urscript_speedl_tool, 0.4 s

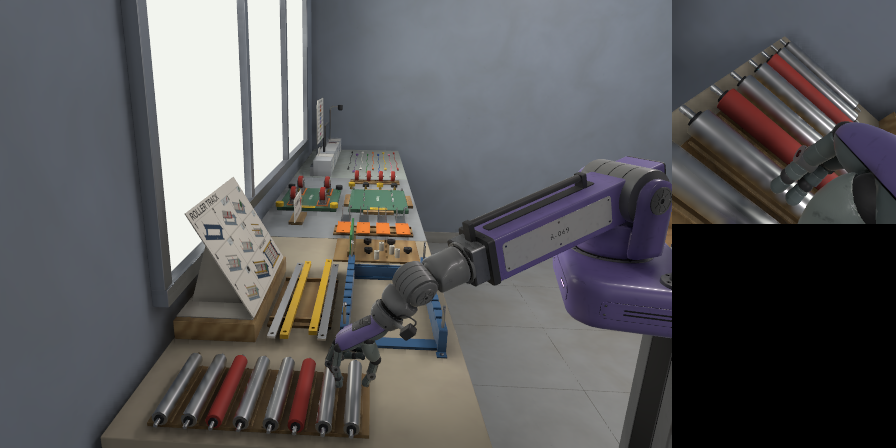R 38 577 849, 0 100 0, -100 0 7, 36, tips 15 22 122, 23 73 123, 6 73 123, -9 31 78, -18 32 70. Base. Camera 633, 0 29 96, 100 -1 0

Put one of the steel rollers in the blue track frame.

speedl(in_tool([0.001, -0.005, 0.063, 0.00, 0.00, -0.01]), a=5)
rq_move(198)
set_thumb([0.000, 0.018, 0.000])
set_index([0.000, -0.022, 0.000])
set_middle([0.000, -0.017, 0.000])
set_ring([0.000, 0.000, 0.000])
set_little([0.000, 0.000, 0.000])
set_base([0.000, 0.000, 0.000])
